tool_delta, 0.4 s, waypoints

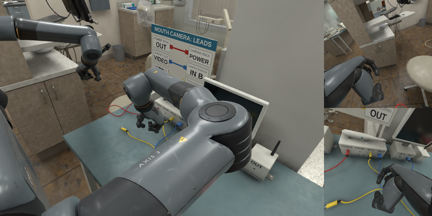R -43 502 554, -35 93 8, 92 33 20, 10, tips 17 28 108, 26 64 109, 6 44 75, -13 40 67. L -318 435 821, 17 97 20, 89 -6 -46, 9, tips 17 -28 107, 26 -65 109, 6 -44 75, -13 -40 67. Base. Camera 586, 2 59 81, 100 -3 0

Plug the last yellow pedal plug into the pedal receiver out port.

R539459529485500456501t499500500i500500500m500500499r500500499 L500495498501500500501t499500500i500500500m500500499r500500500 B500500500
